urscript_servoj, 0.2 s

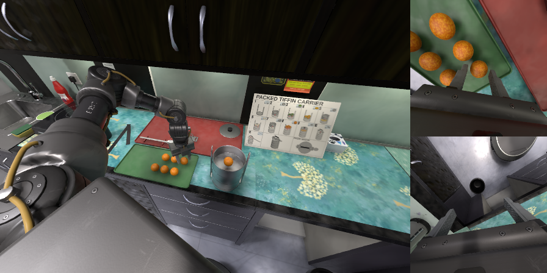R joints -4 133 -6 119 -57 31 128, 355 -524 327, 0 0 -100, 0 100 0, 110. L joints 94 52 -124 106 -60 -6 21, 456 391 40, 0 0 -100, 86 -51 0, 48. Torso joints 798. Base. Head 33 44. Camera 119 44 658, 61 39 -69, 54 -84 0
servoj([-0.0776, 2.3129, -0.1017, 2.0818, -1.0023, 0.5395, 2.2336]) # right
rq_move(0) # right
servoj([1.6465, 0.9045, -2.1656, 1.8586, -1.0443, -0.0995, 0.3745]) # left
rq_move(144) # left
set_torso([0.798])
set_base([0.000, 0.000, 0.0000])
set_head([0.5704, 0.7680])

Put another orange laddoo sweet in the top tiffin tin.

rq_move(176) # left
set_base([0.000, 0.000, -0.0001])
